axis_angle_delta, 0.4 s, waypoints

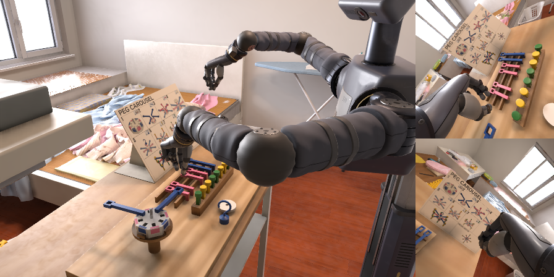R 547 -306 1147, 14 -2 -99, 98 -17 14, 0, tips 14 39 123, 21 48 125, 4 50 125, -12 51 122, -28 53 109. L 566 100 1005, 2 0 -100, -64 77 -1, 16, tips 14 -32 124, 24 -63 125, 7 -62 125, -10 -41 65, -21 -39 59. Base. Camera 328 914 1486, 17 -89 -41, -98 -19 0

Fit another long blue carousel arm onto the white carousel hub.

right position: 0.0 0.0 -0.1; thumb: 0.0 0.3 -0.1; index: 0.0 0.2 0.0; middle: 0.0 0.0 0.0; ring: 0.0 0.1 0.0; little: 0.0 0.0 0.0
left position: -0.9 -10.4 -2.0; rotation: 0.02 0.01 -1.00 26.7; gripper: 1.6; thumb: 0.0 0.0 0.0; index: 0.0 0.0 0.0; middle: 0.0 0.0 0.0; ring: 0.0 0.1 0.1; little: 0.0 0.0 0.0
base: 0.0 0.0 0.0
